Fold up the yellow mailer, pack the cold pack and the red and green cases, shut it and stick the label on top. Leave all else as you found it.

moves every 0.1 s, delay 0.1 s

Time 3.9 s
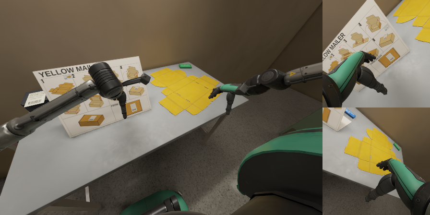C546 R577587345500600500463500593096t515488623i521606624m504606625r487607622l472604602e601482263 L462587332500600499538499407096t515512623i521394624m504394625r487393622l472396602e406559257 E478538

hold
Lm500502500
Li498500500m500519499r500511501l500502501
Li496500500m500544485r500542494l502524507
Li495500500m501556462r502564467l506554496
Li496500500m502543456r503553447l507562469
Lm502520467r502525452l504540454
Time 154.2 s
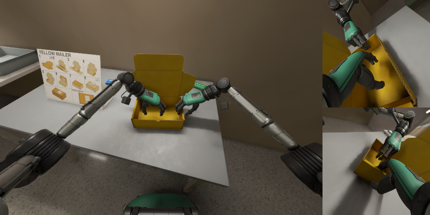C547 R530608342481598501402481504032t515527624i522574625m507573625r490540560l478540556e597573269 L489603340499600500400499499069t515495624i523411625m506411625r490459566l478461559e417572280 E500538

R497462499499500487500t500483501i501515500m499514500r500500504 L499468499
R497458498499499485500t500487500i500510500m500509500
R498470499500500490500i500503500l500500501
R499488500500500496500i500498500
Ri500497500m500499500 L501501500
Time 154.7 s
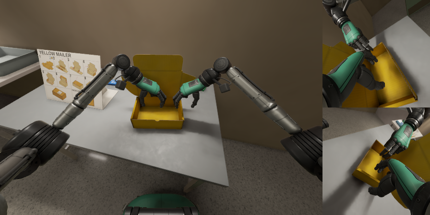C547 R529593342500600500400500504061t515510624i523587626m507585625r490540566l479538558e596566276 L489592340499600499400499499070t515495624i523411625m506411625r490459566l478460560e417570282 E500538

Rl500501501
hold
hold
R500500499
R500500498
R501500498
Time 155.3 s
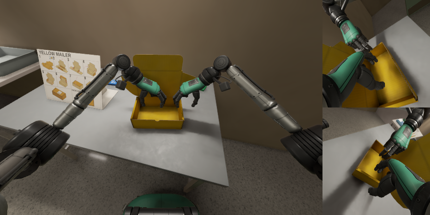C547 R529592342500600500400500504060t515510624i523585626m507584625r490540566l478539559e596566276 L489592340499600499400499499070t515495624i523411625m506411625r490459566l478460560e417570282 E500538

hold
hold
hold
R508498498500507501500 L489498495501492501500t500504500i500497500m500496500
R516495497500515502500 L478495491503484502500
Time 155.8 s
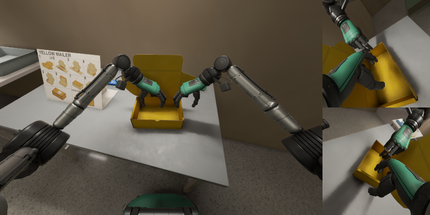C547 R530592341499600500400499507060t515510624i523585626m507584625r490540566l478539559e597566274 L488592340498600499400498496071t515496624i524410625m506410625r490459566l478460560e415570281 E500538

R522494496500519502500 L472494488503480503500
R521493496500519502500e524495478 L473493488503480503500
R521494496501519502500 L473494489503480503500
R521495497501519502500 L473494490503480503500
R521495497500519502500 L473495489502481502500
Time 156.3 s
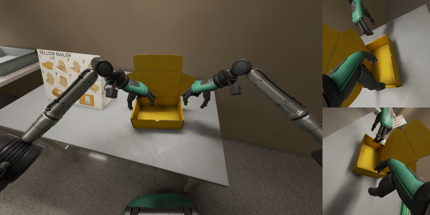C547 R541589340496600502408495540060t515510624i523585626m507584625r490540566l478539559e609564263 L474589334492600504408494461077t515499624i524408625m506407625r490459566l478460560e401571270 E500538

R521494497500519503500 L473494489502481502500e474492479
R521494496501519503500 L472494488503480503500
R521495496501519502500 L472494489503480503500
R521494496500518502500 L473495489503480503500
R521494497500518502500 L473495489502480503500
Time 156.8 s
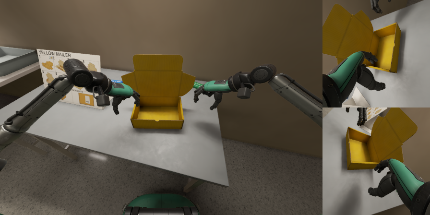C547 R552586338492600505427491567060t515510624i523585626m507584625r490540566l478539559e618559252 L459586329487599505427494432077t515499624i524408625m506407625r490459566l478460560e389566259 E500538

R521494497500519502500 L473494489502481503500
R521494497501519502500 L473494490503481503500
R521495496501519502500 L473494489503480503500
R521495496500519502500 L473494489503480502500
R521494496500519503500 L473494489503480502500
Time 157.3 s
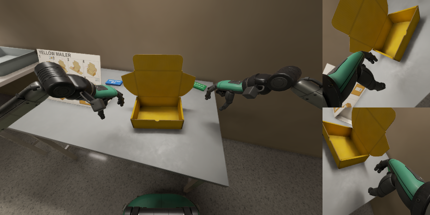C547 R563583337490599509453488588060t515510624i523585626m507584625r490540566l478539559e624549241 L445583323481598505455495411077t515499624i524408625m506407625r490459566l478460560e380560249 E500538

R519495497500517503500 L473494489503480503500
R512496498500511501500 L473494489502480503500
R505499499500505500500 L473494490502481503500
L473494490502481503500
L475495490503482503500
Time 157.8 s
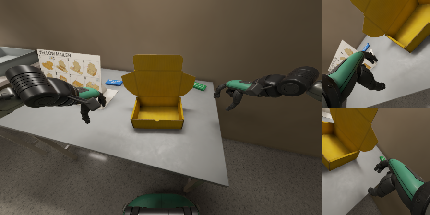C547 R568582336489599511469487594060t515510624i523585626m506584625r490540566l478539559e627542236 L432580318475597502488499401077t515499624i524408625m506407625r490459566l478460560e375550241 E500538

L484497493502488502500
hold
hold
hold
hold
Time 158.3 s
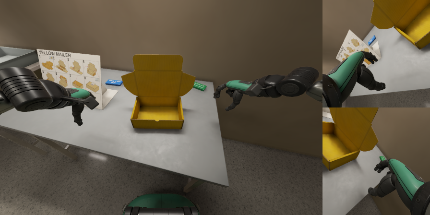C547 R568582336489599511469487594060t515510624i523585626m506584625r490540566l478539559e627542236 L427579316474596501499500400077t515499624i524408625m506407625r490459566l478460560e374547239 E500538

hold
R500499500
R500499500
R500499500
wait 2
B500501496
B501503485
B503506468
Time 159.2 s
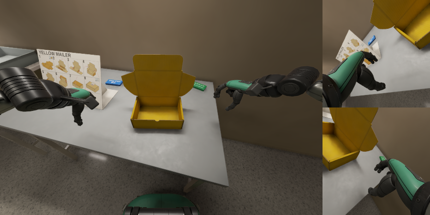C547 R568581336489599511469487594060t515510624i523585626m506584625r490540566l478539559e626542236 L427579316474596501498500400077t515499624i524408625m506407625r490459566l478460560e374547240 E500538

B505510451
B506512438
B507514430
B507514427
B507514428
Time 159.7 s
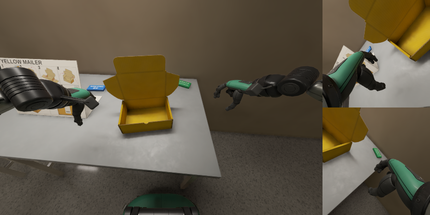C547 R568581336489599511469487594060t515510624i523585626m506584625r490540566l478539559e627542234 L427579316474596501498500400077t515499624i524408625m506407625r490459566l478460560e374547242 E500538

B506513433
B505511443
B504508457
B503505474
hold
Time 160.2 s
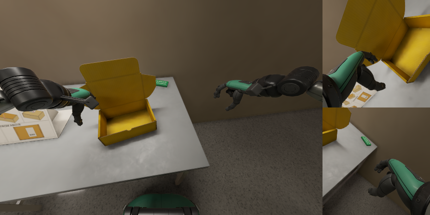C547 R568581336489599511469487594060t515510624i523585626m506584625r490540566l478539559e627542236 L427579316474596501499500400077t515499624i524408625m506407625r490459566l478460560e374548240 E500538

hold
hold
hold
hold
hold
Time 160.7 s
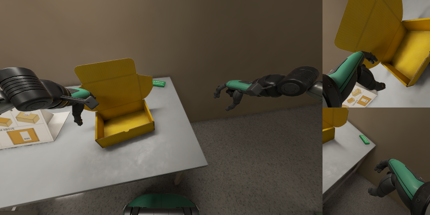C547 R568581336489599511469487594060t515510624i523585626m506584625r490540566l478539559e627542237 L427579316474596501498500400077t515499624i524408625m506407625r490459566l478460560e374547239 E500538

L490480500499499500500
L480461500
L474450502499498500500
L472453505498497500500
L469456511496495500500
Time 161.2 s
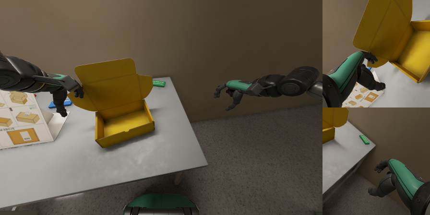C547 R568581336489599511469487594060t515510624i523585626m506584625r490540566l478539559e627542237 L418562317474596498502499400077t515499624i524408625m506407625r490459566l478460560e372540237 E500538

L466461517495494499500
L464472525495493499500
L462483531495492499500
L464498537495491500500
L466511540495491500500
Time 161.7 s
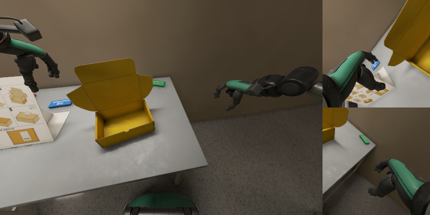C547 R568581336489599511469487594060t515510624i523585626m506584625r490540566l478539559e627542237 L400550330477596487514490402077t515499624i524408625m506407625r490459566l478460560e377546252 E500538

L470522541495492501500
L472529539497494502500
L474534537498495504500
L475536535499495505500
L476538533500496505500
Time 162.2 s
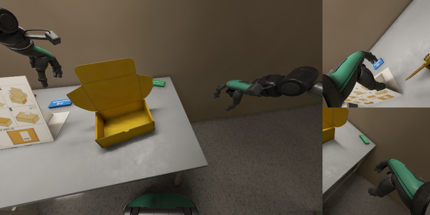C547 R568581336489599511469487594060t515510624i523585626m506584625r490540566l478539559e627542237 L386564349476594477525484405077t515499624i524408625m506407625r490459566l478460560e384550263 E500538

L476540532501498506500
L475542530502499507500
L475542529502499508500
L474542526504500510500
L473543525505501511500
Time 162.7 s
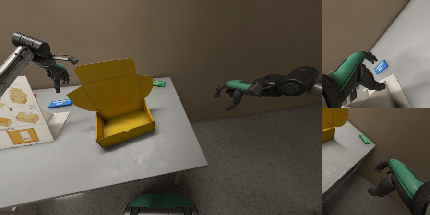C547 R568581336489599511469487594060t515510624i523585626m506584625r490540566l478539559e627542237 L372583364466591478529488405077t515499624i524408625m506407625r490459566l478460560e390555269 E500538

L471543522506502513500
L470543520506503514500
L469541517508505515500
L470537514508505515500
L480524507506504511500
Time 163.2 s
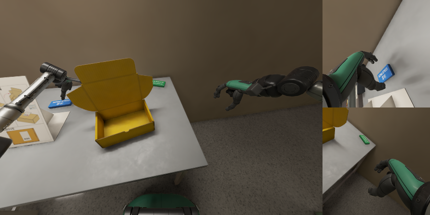C547 R568582336489599511469487594060t515510624i523585626m506584625r490540566l478539559e627542237 L356603373445583490525504403077t515499624i524408625m506407625r490459566l478460560e394560270 E500538

hold
hold
hold
L500500500
L498502500t500498500i500502500m500502500
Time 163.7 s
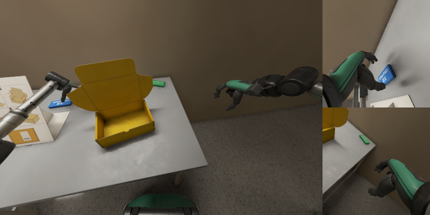C547 R568582336489599511469487594060t515510624i523585626m506584625r490540566l478539559e627542237 L354606374441581493523508403077t515499624i524408625m506407625r490459566l478460560e394562270 E500538

L490512496500500502500t500495500i500504500m500503500r500500499
L482522491500500503500t500498500r500501500
L480527490t500495500i500505500m500503500
L481525493501500502500t500482499i500511500m500510499r500500498l501500498
L485523496t500496500i500502500m500502500r499500500l501500500
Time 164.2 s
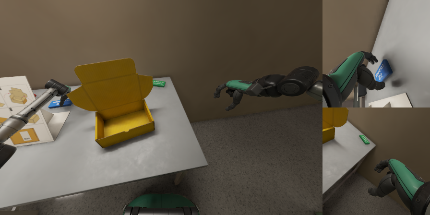C547 R568581336489599511469487594060t515510624i523585626m506584625r490540566l478539559e627542237 L347615371439579493522509403063t515492624i523415625m506412625r490460566l479460559e394564268 E500538

L488521498t500502500i500498501
L493513499i500494500r500500501
Lt503507500i500497500
Lt505507500i501498500
Lt506508500
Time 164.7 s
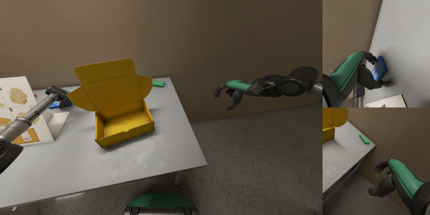C547 R568582336489599511469486594060t515510624i523585626m506584625r490540566l478539559e626542237 L343619371438578494522510403062t511490624i523413625m506412625r490460566l479461559e395565270 E500538

Lt507506500i501501500m500502500
L498504498t508506501
L498501498t506499501i501503500m500503500
L498500499t504495501i500506500m500505500
Lt503496500i500506500
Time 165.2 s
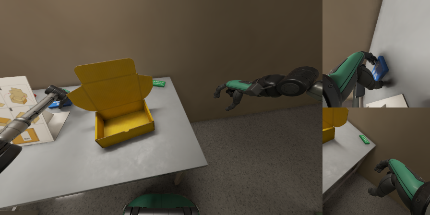C547 R568582336489599511469487594060t515510624i523585626m506584625r490540566l478539559e626542237 L343619371438578493522509403060t513491624i524415625m506415625r490460566l479461559e395565269 E500538

Li500505500m500505500
Lt502496500i500505500m500505500
Lt502496500i500505500
Lt502496500i500505500m500505500
Lt502496500i500505500m500505500
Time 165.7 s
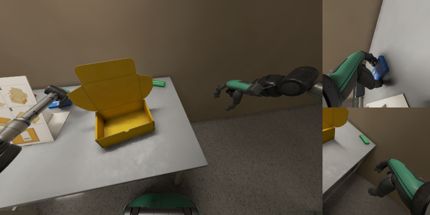C547 R568581336489599511469487594060t515510624i523585626m506584625r490540566l478539559e626542237 L343619371438578494522510403050t513486624i523422625m506422625r490460566l479461559e395565269 E500538

Lt502495500i500505500
Lm500505500
Lt502495500i501505500m500505500
Lm500505500
Lt501495500i501505500m500505500
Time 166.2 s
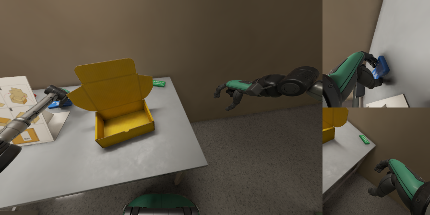C547 R568581336489599511469487594060t515510624i523585626m506584625r490540566l478539559e626542237 L343618371438578494522510403041t514483624i523425626m506428625r490460566l479461559e395565269 E500538

Lt501495500i500505500m500505500
Li500506500m500505500
Lt501495500i500506500m500506500
Lt501495500i500507500m500506500
Lt501494500i500508499m500507499
